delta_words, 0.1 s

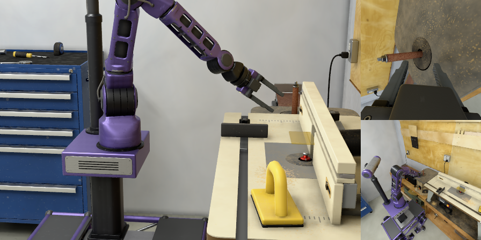R 310 457 1860, 77 58 27, -55 81 -20, 49. Camera 1470, 0 27 96, 100 0 0

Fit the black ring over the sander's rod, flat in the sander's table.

R left 11 up 25 near 3 tipaway 1 tipright 4 open 17
